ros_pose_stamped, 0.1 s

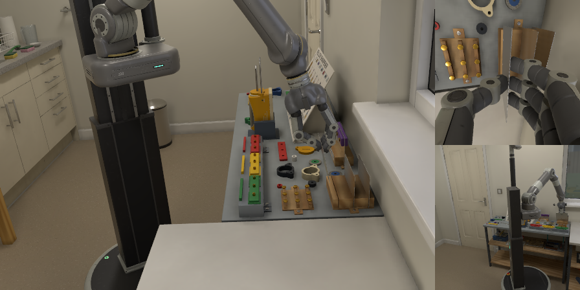R 619 383 941, 21 21 -95, 50 81 29, 0, tips 0 -9 175, 30 8 177, 0 8 177, -30 9 177. Base. Camera 1553 -346 1457, -84 37 -39, 44 89 -10
pose: {position: {x: 0.6190, y: 0.3829, z: 0.9412}, orientation: {x: 0.274, y: 0.950, z: 0.133, w: 0.072}}
gripper: {position: 0.0000}
thumb: {thumb_x: 0.0000, thumb_y: -0.0095, thumb_z: 0.1747}
index: {index_x: 0.0303, index_y: 0.0081, index_z: 0.1774}
middle: {middle_x: 0.0000, middle_y: 0.0084, middle_z: 0.1770}
ring: {ring_x: -0.0303, ring_y: 0.0086, ring_z: 0.1773}
base: {forward: 0.0000, left: 0.0000, turn_left: 0.000}

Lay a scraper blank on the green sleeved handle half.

pose: {position: {x: 0.5919, y: 0.3615, z: 0.9523}, orientation: {x: 0.278, y: 0.936, z: 0.187, w: 0.111}}
gripper: {position: 0.0004}
thumb: {thumb_x: 0.0000, thumb_y: 0.0220, thumb_z: 0.1547}
index: {index_x: 0.0303, index_y: -0.0097, index_z: 0.1688}
middle: {middle_x: 0.0000, middle_y: -0.0076, middle_z: 0.1689}
ring: {ring_x: -0.0303, ring_y: -0.0086, ring_z: 0.1690}
